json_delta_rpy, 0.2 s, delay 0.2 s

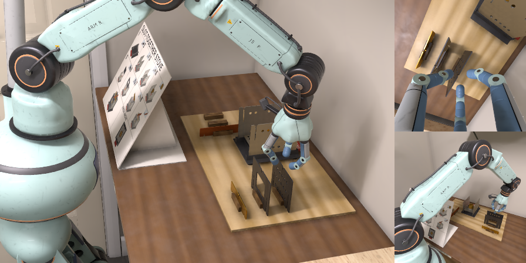R 504 -280 947, 1 20 -98, 100 -8 0, 31, tips 0 -24 146, 20 12 147, -20 12 146. Base. Camera -74 -1288 1697, 28 81 -51, 95 -32 1

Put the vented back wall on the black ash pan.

{"arm": {"position": {"x": 0.6, "y": -1.2, "z": -9.7}, "grip": 0.11, "thumb": {"thumb_x": 0.0, "thumb_y": 3.8, "thumb_z": 0.0}, "index": {"index_x": -2.9, "index_y": -1.6, "index_z": 0.0}, "middle": {"middle_x": 3.3, "middle_y": -2.8, "middle_z": 0.1}}}
